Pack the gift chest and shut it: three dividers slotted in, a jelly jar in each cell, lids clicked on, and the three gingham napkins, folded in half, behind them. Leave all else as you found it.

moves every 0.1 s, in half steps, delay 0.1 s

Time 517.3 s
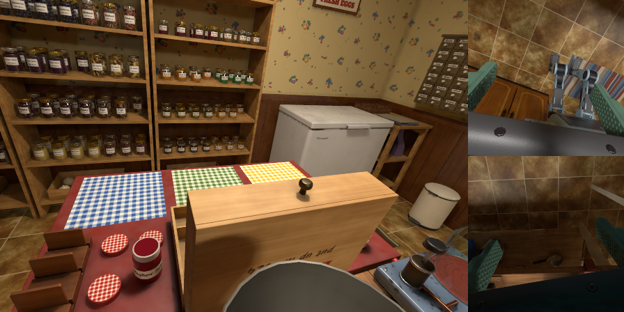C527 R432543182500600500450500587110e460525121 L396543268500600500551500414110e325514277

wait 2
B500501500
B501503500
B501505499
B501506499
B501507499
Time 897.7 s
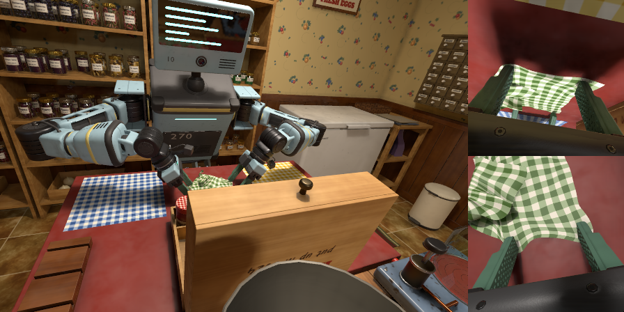C527 R476619405554583514526500403070e371581399 L512619417446583484528500404073e595582481

hold
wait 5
R491524483 L517526494
R489524482
R489524482499500507500 L520526494
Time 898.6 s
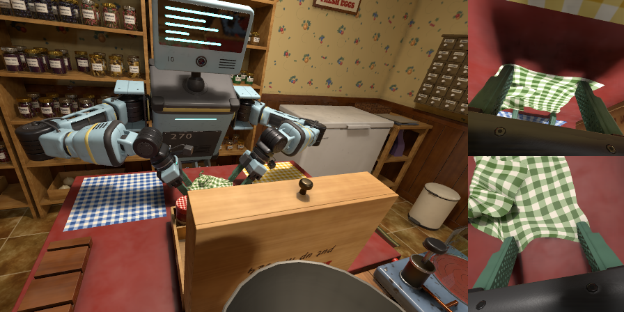C527 R476619405554583514526500403070e370581399 L512619417446583484528500404073e596582481

R489526482 L521524492
R488526481 L524524492
R486526479 L524526492501496493500
R486524479498500509500 L521526492
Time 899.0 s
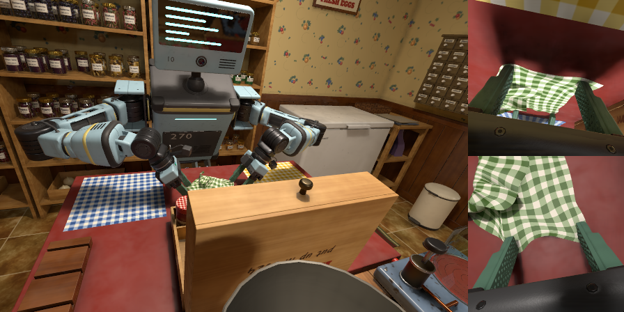C527 R475619404554583515527500404069e370581399 L513619417446583484528500404073e596582481

R486526479 L521524492504498493497
R488526481 L522526493502498491509
R487526482 L522524493
R485526481 L522526493
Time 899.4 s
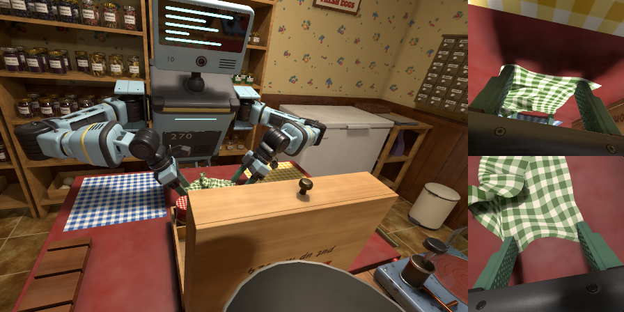C527 R474619403554583515528500404070e369581400 L514619417447583483530500405072e596582482

R485526481499500507500 L521526495503498494500
R485526481 L522524493
R485526481498500509500 L522524493
R485526481 L522526493
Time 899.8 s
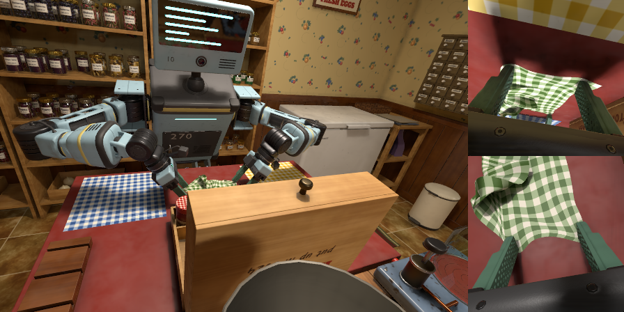C527 R473619402554582516529500404070e368581400 L516619417446582483530500405073e597583483

R485526481498500509500 L521526495502496491500
R487526482 L522526493
R488526483
R488526483 L520524494
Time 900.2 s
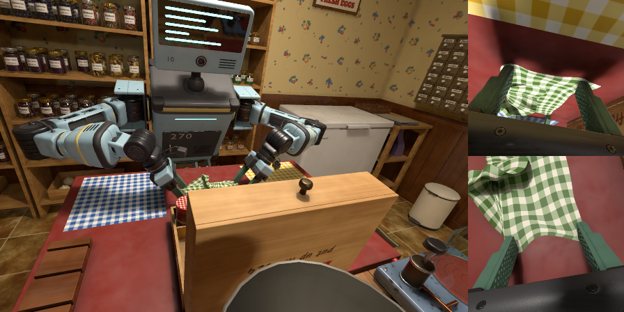C527 R472619401554583516529500404070e367581401 L517619416446583482531500405073e597582484

hold
hold
L517524494
hold
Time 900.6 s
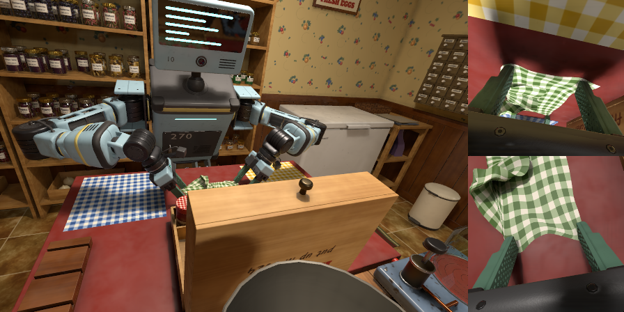C527 R472619401554583516529500404070e367581401 L517619416447583482531500405073e597582484

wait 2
R492522488 L513522495
R494520489 L510518495
R497516492 L507516495
R498512493 L504510496
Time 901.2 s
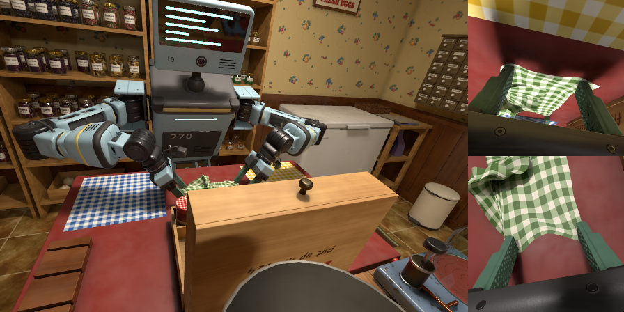C527 R472619401553583516529500404070e367581401 L517619416447583482531500405073e597582484

R498494496 L503494497
R498478496499500504500 L503476497
R501478499 L499476499
L500490500
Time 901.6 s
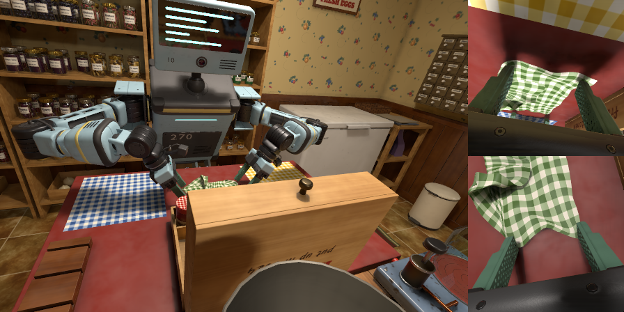C527 R472616400551585516529500404070e368579400 L518615416449584483532500405073e597580483

R500498500
hold
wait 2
R500502500
hold
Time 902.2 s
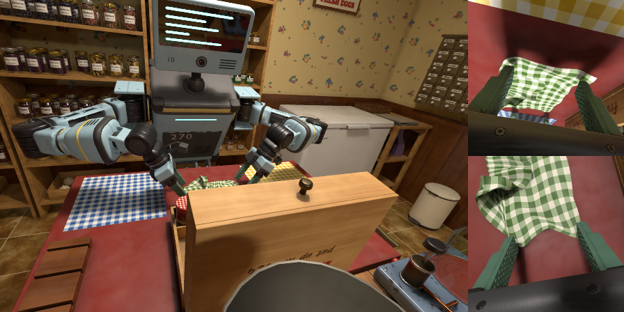C527 R472616400551585515529500404070e368579400 L518615416450585483532499405073e597580483

hold
R502488504 L497488503
R500470508500498500500 L496474507
R501452514500496500500 L492456512
R502438521500494500500 L488442516503498500500
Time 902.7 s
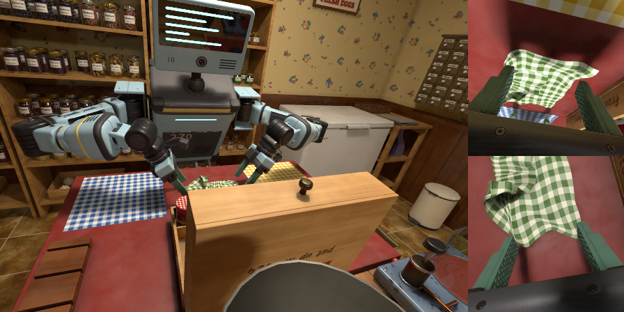C527 R472610402551585516530500405070e369577399 L517609417450585483532500405073e597578482

R508434527 L479436516
R514442529500498500500e521466492 L474440517
R514458526e520470494 L478456512e495472490
R512470519 L483472509
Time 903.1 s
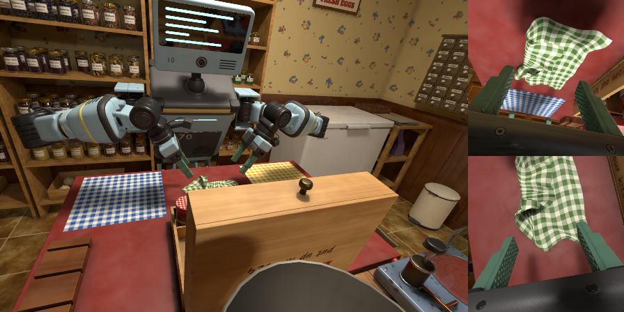C527 R474598407550585517532500405070e372571398 L512598420450585483533500406073e596573480

R507484510 L490486505
hold
hold
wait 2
R503502500499494501460 L501502499499500501475
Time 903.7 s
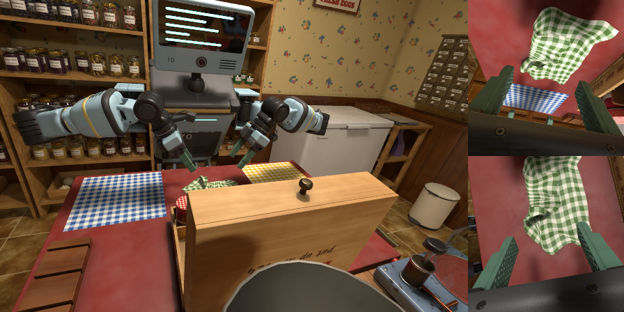C527 R475595409550585517532500405070e374569398 L511595421450585483533501406073e595570479

R504504501494488503460 L503504497
R507504501490484505460 L506508497499502504500
R508504500487478505500 L506510497499502504500
R511506500486474506500 L506512497499502504500
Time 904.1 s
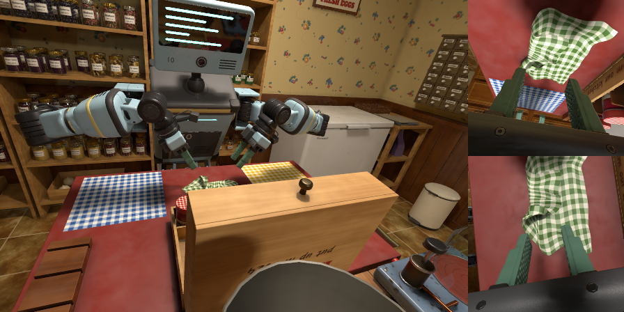C527 R476596409547587517542496409029e377568397 L512596421448583483532500405048e596571480

R513508498485472508500 L507514495497502506500
R513508498485470508500 L507514495497502506500
R513508498485470508500 L507514495497504506500
R511508500483470506500 L507514495499504507500
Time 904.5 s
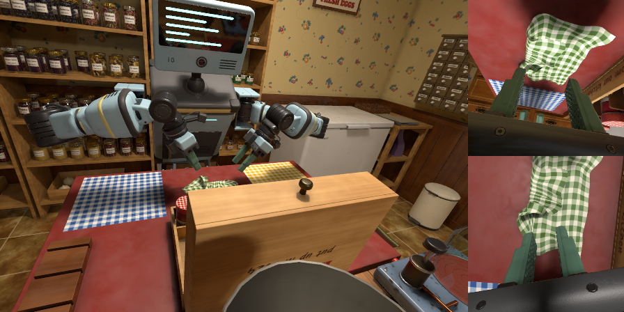C527 R479597409538591517561489422025e384567395 L513599420444581482530500405048e597574482

R513508498483470506500 L507514495499502507500
R513506498483470509500 L507514495497502506500
R513506498483470509500e532482497 L507514495497502506500
R511508500485470508500 L507514495497502506500
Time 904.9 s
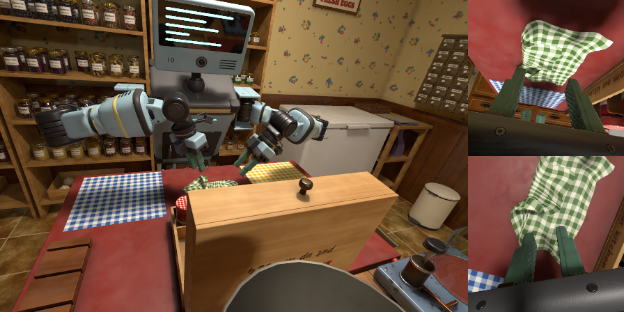C527 R482599408528595512580484442025e393565394 L515603419439577483528500404048e598578485

R513508498485470508500 L504514496499504504500
R513512498488468508500 L503514494499504504500
R511516500490468507500 L503516494497502506500
R513518501492468506500 L504516496
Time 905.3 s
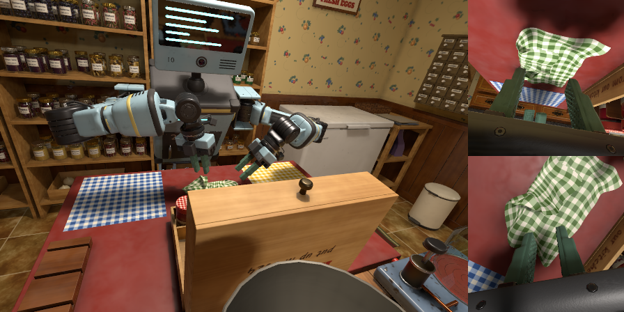C527 R485601408520598509591484462025e398563393 L515605418436575483526500403048e598580486

R513518501493466507500 L503516497500502503500
R513518501493466507500 L498516496499502504500
R514518499493468507500 L498518496
R511518500492468509500 L500518494499500501500
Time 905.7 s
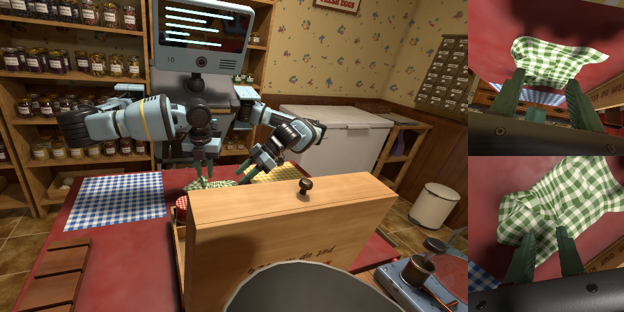C527 R487605408513599508599488488025e405565393 L515609417434573483524500403048e598583487

R513516501492466509500 L500518494500502503500
R513516498493466507500 L498518496500502503500
R513518498493468507500 L498516496497500503500
R511518500492470506500 L497514494
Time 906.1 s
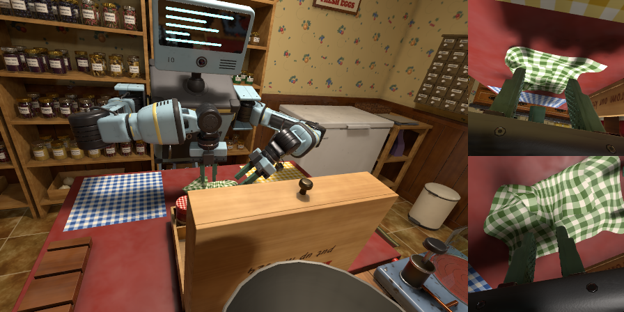C527 R491609408504600504598495517025e414566394 L515614416432571483524500403048e598586487

R510514501493474505500 L498514496500500503500
R508510500496480504500 L500510497
R506508500497488503500e509492502 L499506499
R503504500499494501500e504494501 L499504499
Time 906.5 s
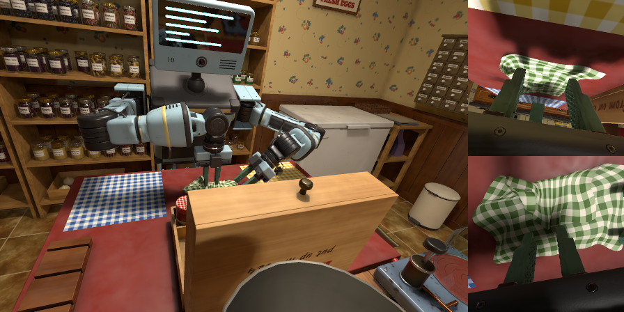C527 R492612408500600501595499532025e417566394 L515616415431571483524500403048e598588487

hold
hold
hold
R499504501
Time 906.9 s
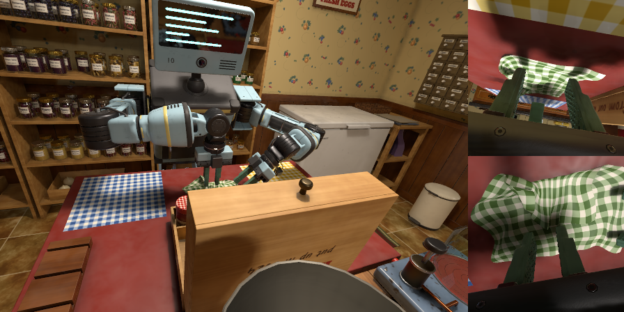C527 R492612408500600500594500533025e418565394 L515616415431571483524500403048e598588487

R499508501 L500502500500502500500
R501514501 L500504500
R501518501 L500504500
R500520503 L500504500
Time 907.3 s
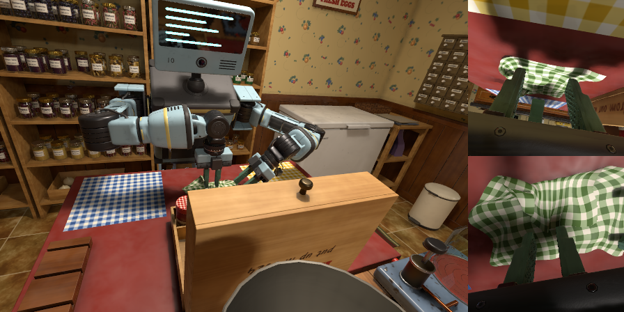C527 R493614408500600500594500533025e417566394 L515617415431571484523500403048e597588487

R500520503499502501500 L500504500
R501516501
R501512501 L500502500
hold
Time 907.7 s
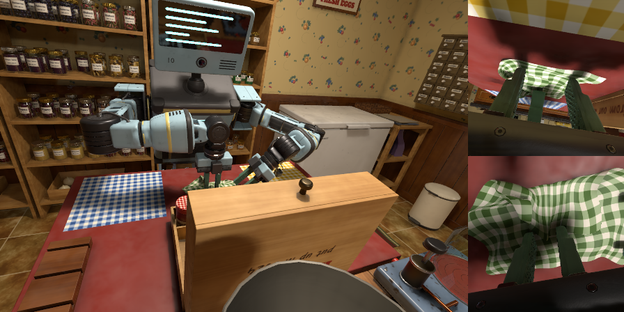C527 R493618409499600500595501533025e418568394 L515617415431571484523500403048e597589487

hold
hold
L500502500
L500504500
L500506500
